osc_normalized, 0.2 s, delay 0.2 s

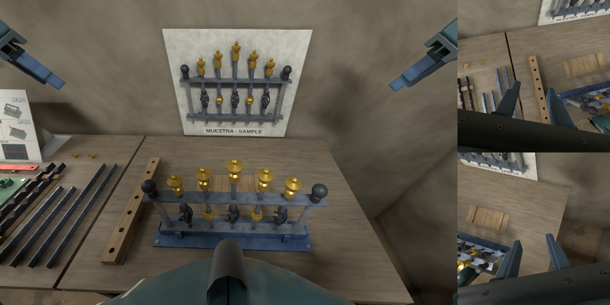R 486 -373 419, 37 18 -91, 44 -90 0, 40. L 486 375 424, 39 -18 -90, -45 -89 -1, 44. Base. Head 0 43. Camera 112 0 567, 73 0 -69, 0 -100 0

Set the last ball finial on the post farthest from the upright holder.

[0.000, 0.000, 0.000, 0.000, 0.000, 0.000, 0.26, 0.000, 0.000, 0.000, 0.000, 0.000, 0.000, 0.20, 0.000, 0.000, 0.000, 0.000, 0.000]
